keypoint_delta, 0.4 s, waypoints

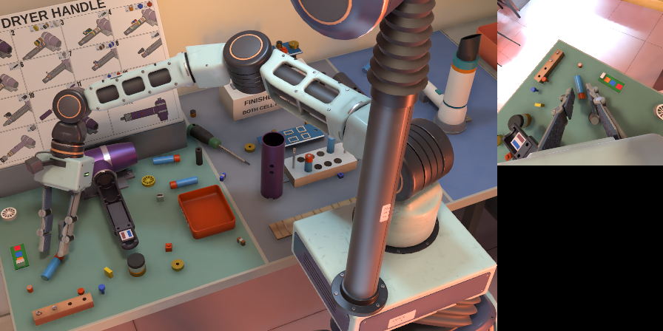R -386 1073 919, -18 83 -53, -95 0 32, 29. Base. Camera 1125, 0 68 73, 100 0 0

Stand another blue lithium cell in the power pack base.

R503526498498501501498500501 B500500500
